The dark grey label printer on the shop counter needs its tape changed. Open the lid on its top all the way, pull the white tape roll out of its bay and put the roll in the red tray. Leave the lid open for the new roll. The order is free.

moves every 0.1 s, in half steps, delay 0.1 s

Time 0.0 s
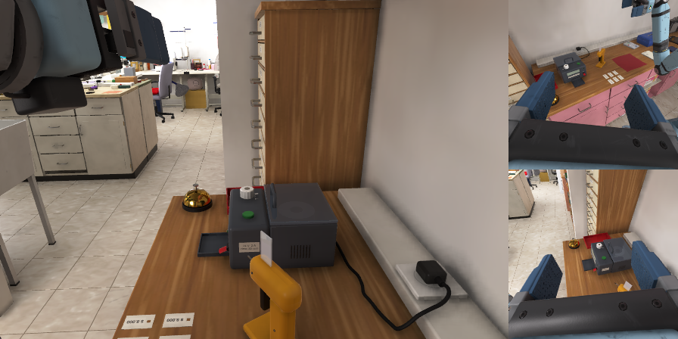C521 R464502333521515597596480482094e418587270 L363501433588511454453520414094e281588456

hold
R502508513494502498500
R507520533487504496500
R510530555479508494500
R512538571473512492494
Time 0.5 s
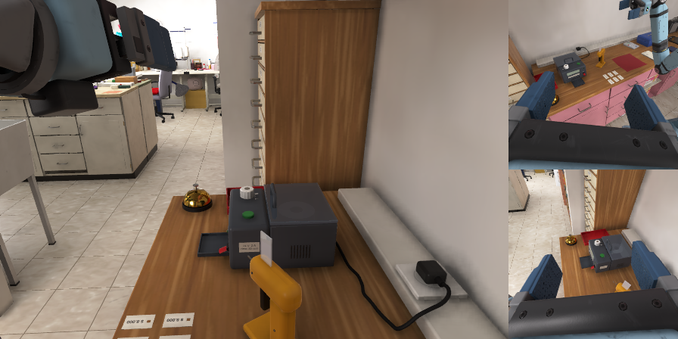C521 R466506340525523594595475481094e420585268 L363501433588511454453520414094e281588456

R513544579469512491500
R515548582467512490489
R515548580467514490500e554462500
R516548578467514490489e559462512
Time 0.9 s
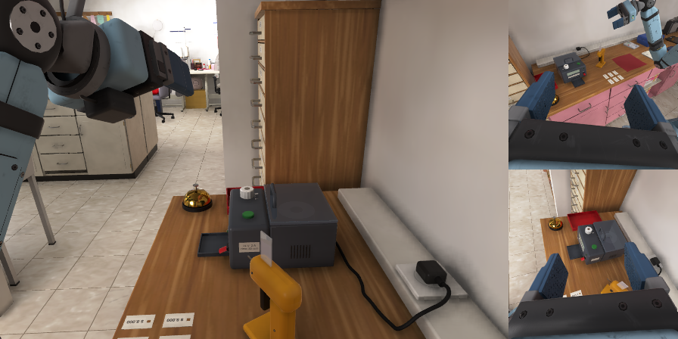C521 R469517358536543583591464479077e429578265 L363501433588511454453520414094e281588456

R518548579466512490500e564458522
R520548579466512490489e565460534
R520550577467512490500e562466550
R521550575467512490489e554476564
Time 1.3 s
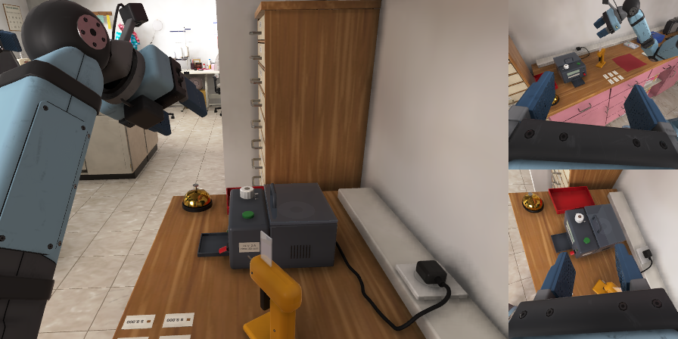C521 R473528375547559566586452482055e443569273 L363501433588511454453520414094e281588456

R525550575467514490500
R526552573467514490489
R527554571467512490500e540472569
R529554569467512490489e550450555
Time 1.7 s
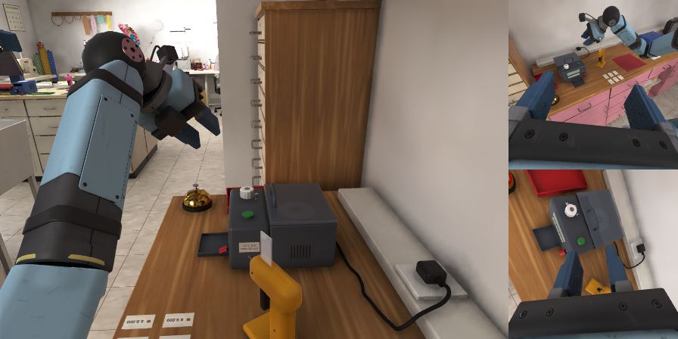C521 R479540392557569544580442487033e453565289 L363501433588511454453520414094e281588456

R537558564467512490500e556434550
R541560558467512490500e551434551
R546562549467512490500e542436553
R550564540469512493500e537436551
